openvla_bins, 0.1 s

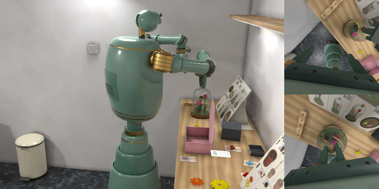R 424 -61 2022, 5 95 32, 50 25 -83, 23. L 273 -178 2074, 0 96 30, 47 26 -84, 110. Base. Camera 765, 0 -95 -30

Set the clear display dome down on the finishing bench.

128 125 127 128 128 128 35 128 128 128 128 128 128 255 128 128 128
